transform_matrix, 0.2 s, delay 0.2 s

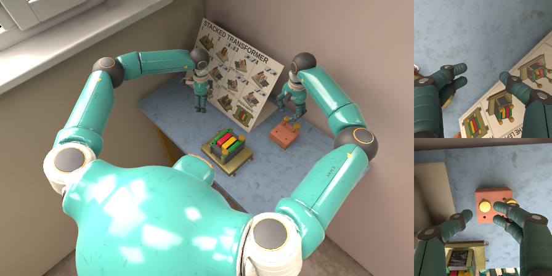R 570 -200 119, 0 0 -100, -43 -90 1, 31, tips 0 -25 145, 12 23 146, -12 23 146. L 541 135 76, -1 0 -100, 98 18 0, 49, tips 0 34 146, 12 -32 147, -12 -32 147. Base. Camera -96 -183 916, 48 24 -84, 37 -93 -6
right matrix: 0.901 -0.434 -0.004 0.570 -0.434 -0.901 -0.004 -0.200 -0.002 0.006 -1.000 0.119; gripper: 0.031; thumb: 0.000 -0.025 0.145; index: 0.012 0.023 0.146; middle: -0.012 0.023 0.146
left matrix: -0.179 0.984 -0.005 0.541 0.984 0.179 0.002 0.135 0.003 -0.005 -1.000 0.076; gripper: 0.049; thumb: 0.000 0.034 0.146; index: 0.012 -0.032 0.147; middle: -0.012 -0.032 0.147
base: 0.000 0.000 0.000

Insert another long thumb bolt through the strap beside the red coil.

right matrix: 0.905 -0.426 -0.008 0.572 -0.426 -0.905 0.004 -0.201 -0.009 0.000 -1.000 0.094; index: 0.012 0.024 0.147
left matrix: -0.176 0.984 -0.006 0.541 0.984 0.176 0.002 0.135 0.003 -0.005 -1.000 0.076; index: 0.012 -0.032 0.146; middle: -0.012 -0.033 0.147
